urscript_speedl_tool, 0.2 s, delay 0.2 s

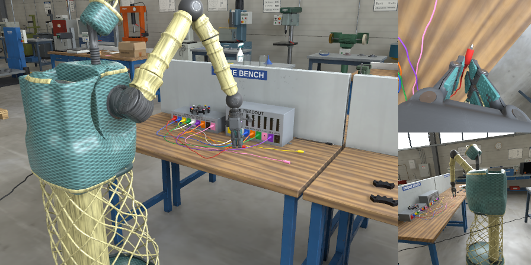R 186 663 1775, 8 100 -3, -32 -1 -95, 13. Base. Camera 774, -1 32 95, 100 2 0

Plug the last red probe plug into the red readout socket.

speedl(in_tool([-0.036, -0.193, -0.012, 0.08, 0.01, -0.71]), a=5)
rq_move(255)
set_base([0.000, 0.000, 0.00])
